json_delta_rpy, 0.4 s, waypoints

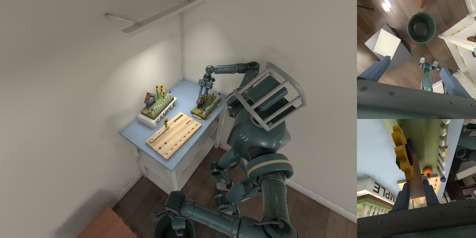R 215 -537 147, 33 39 -86, -75 66 1, 29. L 459 341 239, 0 0 -100, 0 -100 0, 110. Base. Camera 427 508 1060, 0 -66 -75, -100 7 -6

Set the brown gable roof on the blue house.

{"right": {"grip": 0.35}, "left": {"position": {"x": 0.2, "y": -0.4, "z": 0.1}}, "base": {"forward": -0.2, "left": -0.1, "turn_left": 0.0}}
